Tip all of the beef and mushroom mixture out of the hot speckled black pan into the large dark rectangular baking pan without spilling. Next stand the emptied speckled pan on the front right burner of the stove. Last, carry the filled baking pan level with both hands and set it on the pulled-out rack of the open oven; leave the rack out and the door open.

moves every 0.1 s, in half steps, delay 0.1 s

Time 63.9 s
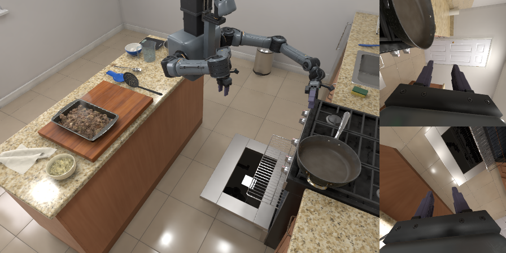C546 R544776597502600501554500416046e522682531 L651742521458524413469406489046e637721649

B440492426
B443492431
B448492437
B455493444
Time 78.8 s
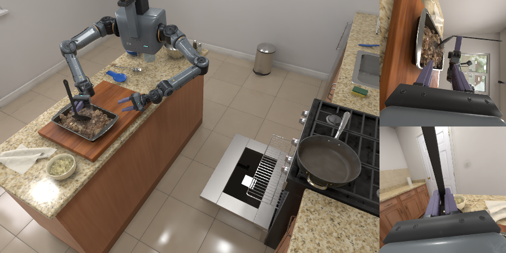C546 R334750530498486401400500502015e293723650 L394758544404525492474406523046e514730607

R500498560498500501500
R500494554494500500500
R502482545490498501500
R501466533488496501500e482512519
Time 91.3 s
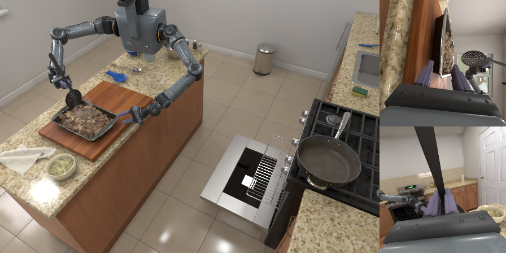C546 R324728555569478431429500430015e274711673 L390780540404525492474406523046e505739604

hold
hold
hold
L494458510
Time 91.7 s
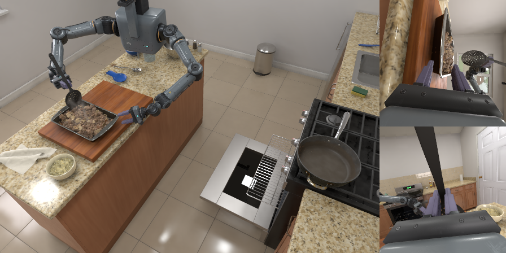C546 R324728555569478430429500430015e274711673 L390780540404525492474406523046e505739604

L489416520e526464503
L480402526e523460500
L468412536e512472499
L452422544e503478497
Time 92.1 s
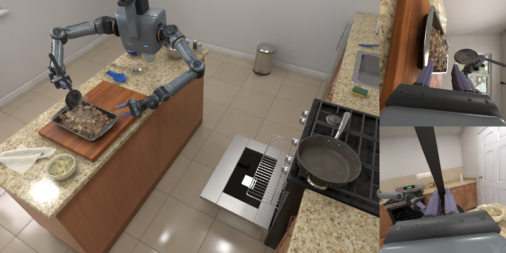C546 R324728555569478431429500430015e274712673 L387764545404525492473406523046e509733604

L443432551e491482490
L434442553e482488486
L435452551
L459472534
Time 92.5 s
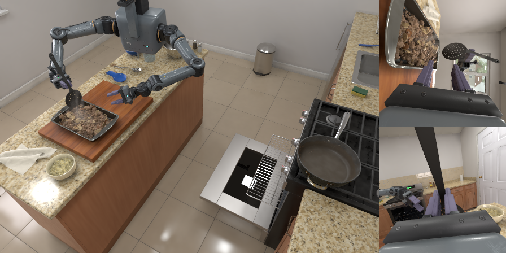C546 R324728555569478431429500430015e274712673 L373749556404525492474406523046e506730601

L487490512
hold
hold
L467490478
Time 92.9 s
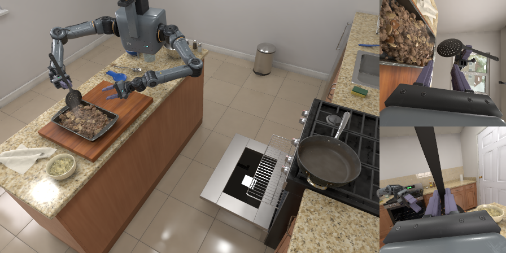C546 R324728555569478431429500430015e274712673 L370747559404525492474406523046e505729601

L436478455
L421472447
L431474451500498500500
L459486470
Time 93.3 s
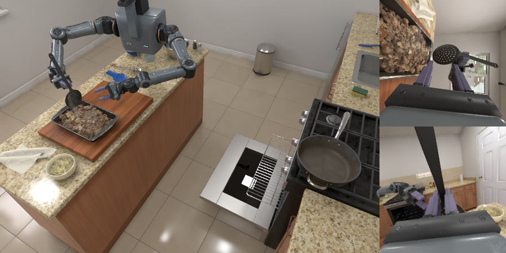C546 R324727555569478431429500430015e274712673 L355742549404525492474406523046e488728594

hold
hold
hold
R524514527511500516500e482476534 L521500484
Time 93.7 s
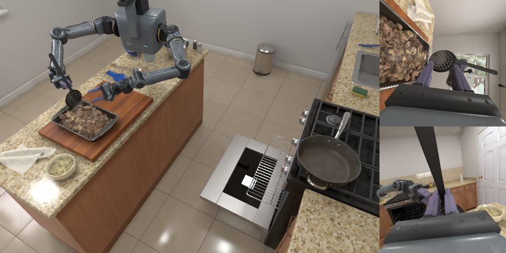C546 R324728555569478431429500430015e274712673 L354741548404525491473406523046e486727593

R549530557523498531500e469458569 L541502466
R560540575528496536500e470462581 L552506461
R560542575529494538500e481464565 L550510462
R559542573529494540500e488468549 L549514460
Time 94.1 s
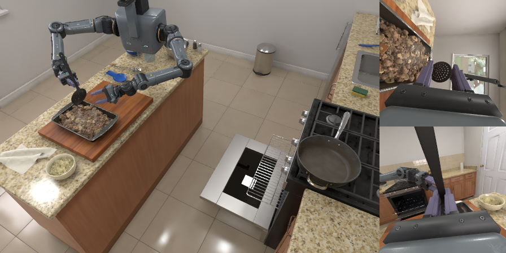C546 R335734567571505430430497428015e268704688 L362742541404525491474406523046e491726594

R559542573529496540500 L549518460
R560544575529496538500 L550526462
R560546575529494538500 L550534462
R559548573529496538500 L548540462
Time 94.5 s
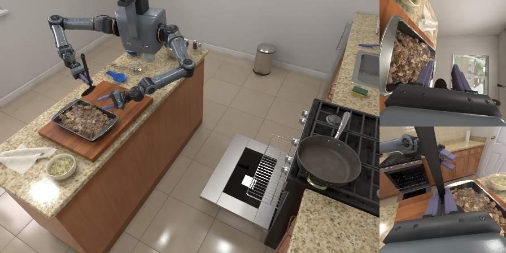C546 R348744584567539437434493425015e268696693 L373747532404525491474406523046e494727595

R559548573529496538500e523440471 L547544460498500501500
R560548575529496538500e535432453 L549548460
R560548575529496538500e547432437 L546546465
R562550576529496538500e562428423 L527528478
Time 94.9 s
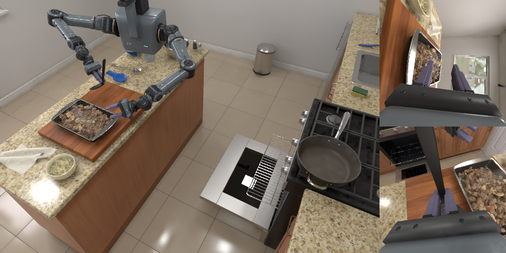C546 R361754600553569451439491421015e275682684 L384757524404525491474406523046e494729596

R564550576529496538500e582426411
R562550576527496538500e602428404
R563552578527496538500e623436402 L500500500
R564552576529496538500e640452404
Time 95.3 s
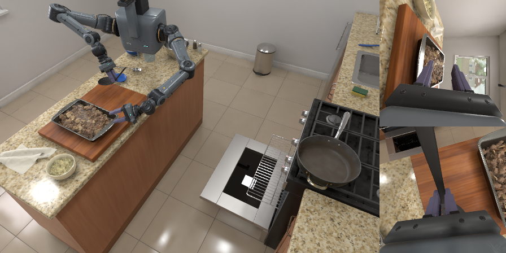C546 R375766617531590469444491418015e297667663 L386759522404525491474406523046e493730596

R564556576529496538500e653470408
R562560574528496536500e659490415
R561564572528496536500e662512425
R559568571529496538500e667534436
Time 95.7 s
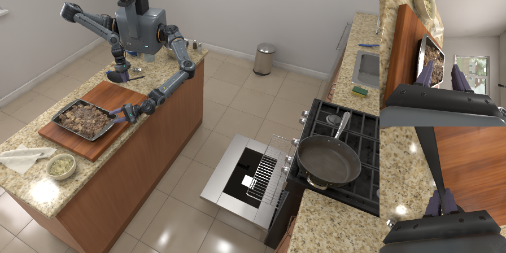C546 R389778633504599491448494415015e331664645 L386759522404525491474406523046e493729596

R558572569528496536500e663552451
R554580562526496534500e653578460
R546582554523496531500e618610462
R528552534515498519500e562586475
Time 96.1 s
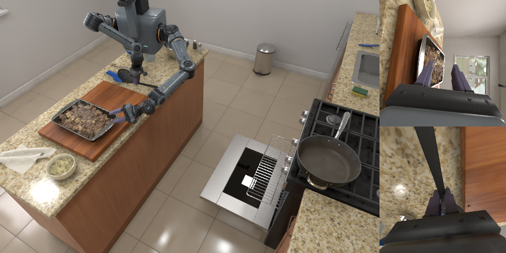C546 R401795648477597511452499412015e363682635 L386759522404525491474406523046e493730596

R509516512e519532493
Re502504499
hold
hold
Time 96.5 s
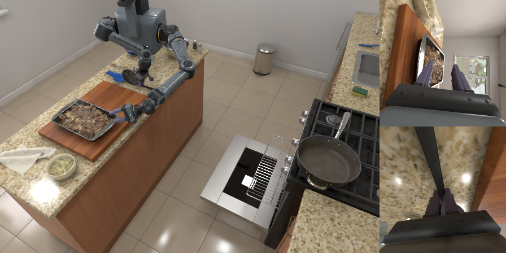C546 R403800650472595515452500412015e366686634 L386759522404525491474406523046e493730596

hold
R498514501500498500500e498524492
R499528502501498502500e496542486
R499526502e497540488
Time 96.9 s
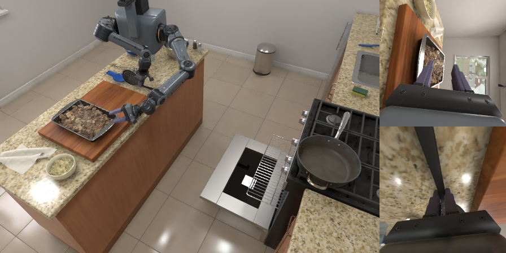C546 R403803651471595515453500412015e365691632 L386759522404525491474406523046e493730596

R499516502e496524493
R498508501e495514495
R500506500500500500519
hold
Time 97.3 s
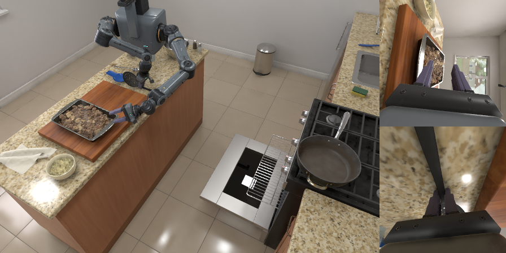C546 R403805651471594515453500412015e365694631 L386759522404525491474406523046e493730596

hold
hold
R497506497498500501500
hold
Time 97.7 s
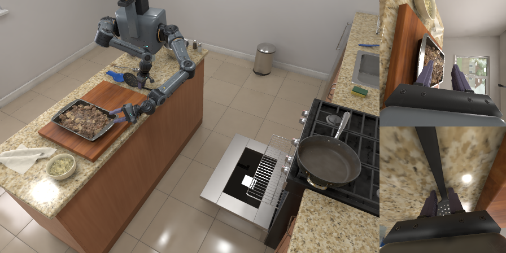C546 R403805652471594516453501412033e365694631 L386760522404525491474406523046e493730596

hold
hold
hold
hold
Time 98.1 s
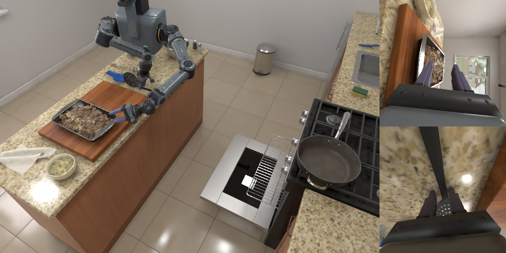C546 R403805652471595516453500412033e365694631 L386760522404525491474406523046e493730596

hold
R501460487
R504416482498502499500
R491406475495512491500
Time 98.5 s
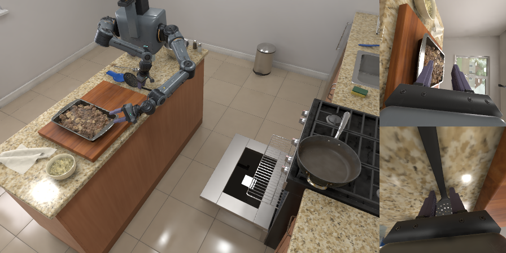C546 R404798650471595515453500412034e362689632 L386759522404525491474406523046e493730596

R474420466495520483500
R460436459494524477500
R457450456491526475512
R450464460492528477500
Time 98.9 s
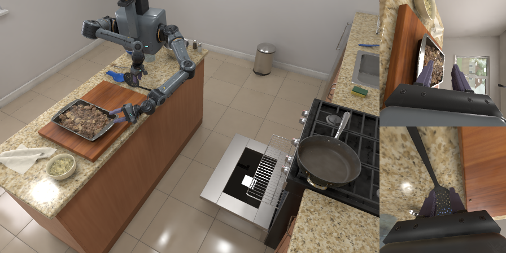C546 R398782642487598513440503420034e336681635 L386759522404525491474406523046e493730596

R442474464492528477500
R439482465491528475500
R435484466491526475500
R433484466493526475500
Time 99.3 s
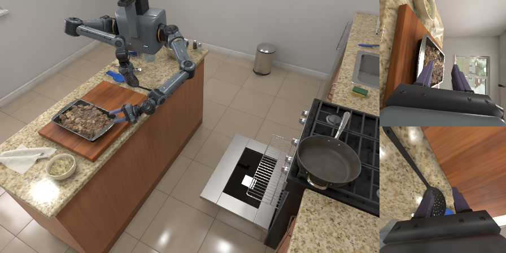C546 R385777634508599507426511434046e308682645 L386759522404525491474406523046e493730596

R433486466493526475500e387516579
R433488466491528475500e396524584
R433486466491528475500e406530590
R431486467491526475500e418536593
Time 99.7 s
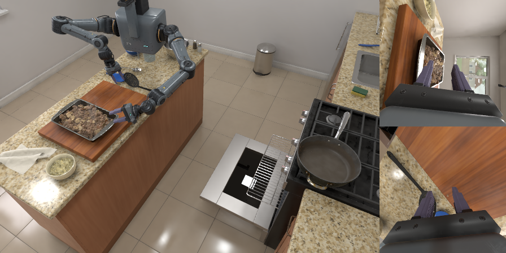C546 R370773627527596497417522449046e284688663 L386759522404525491474406523046e493730596

R430486465491526475500
R430488463491526475500
R430488463492528477500
R432488465492528477500
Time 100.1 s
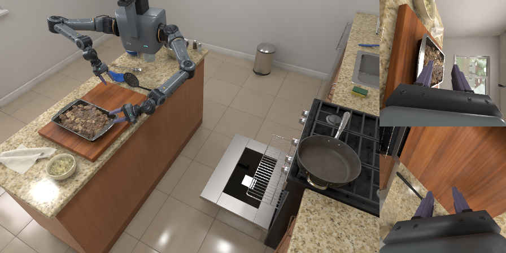C546 R354770619543589484414535464046e271696684 L386759522404525491474406523046e493730596

R434486462491526475500
R432488463491526475500
R432488463491528475500
R434488462491528475500
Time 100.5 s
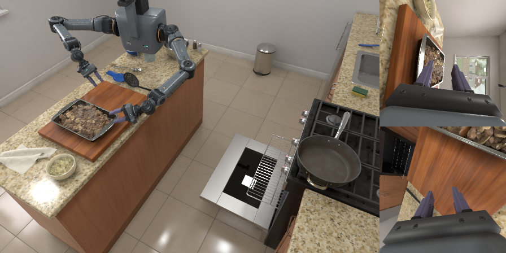C546 R339767611553579469415549480046e265704700 L386759522404525491474406523046e493730596

R433488460489528476500
R433488460489526476500
R432488463491526475500
R431488461491528475500
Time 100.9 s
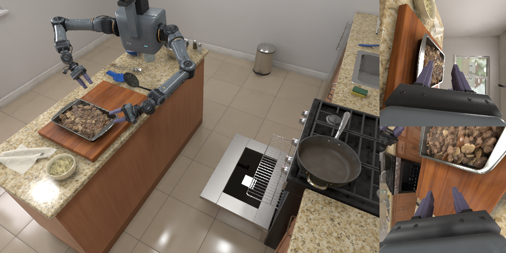C546 R323764601559563450425566494046e264709710 L386759522404525491474406523046e493730596

R431490461491528475500
R432490463491526475500
R432488463491528475500
R431488461491528475500
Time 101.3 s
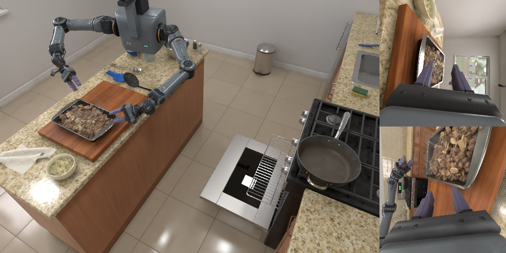C546 R309762594558550436436577503046e264712715 L386759522404525491474406523046e493730596

R431490461491528475500
R429492461489528476500
R429492461489528476500e499506496
R431492461491526475500
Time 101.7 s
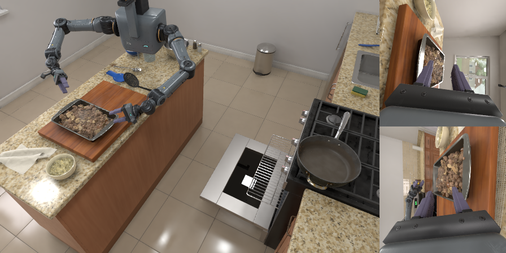C546 R294760585551535422453588509046e264714714 L386759522404525491474406523046e493730596

R436492463492524477500
R461498479494516487500
R488498493
R498500499499502498500
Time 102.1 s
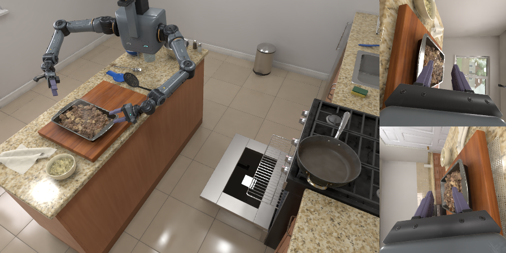C546 R283759579543525414466594510046e264716712 L386759522404525491474406523046e493730596

hold
hold
R502538491501502502500 L494538491
R501576481 L485574483502500499500
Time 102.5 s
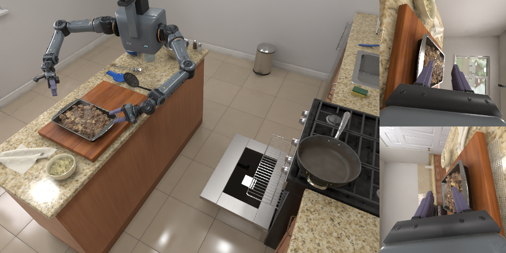C546 R283760579543524413467594510046e264717711 L386760521404525491474406523046e492731596

R506586478 L478586489
R512576474 L471576493
R520564468 L463564500
R525550464e511520447 L458550505
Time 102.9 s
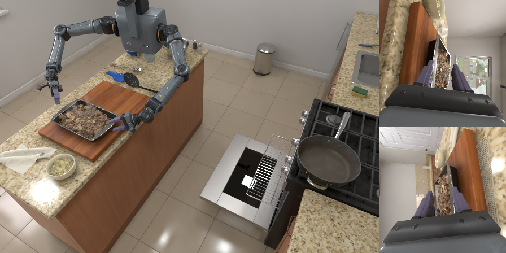C546 R285778573543525413466594511046e266724700 L380778519404525492474406522046e480738595

R528536467 L456534506
R529524471 L459524509
R523516477 L467514509
R518508481 L476508504
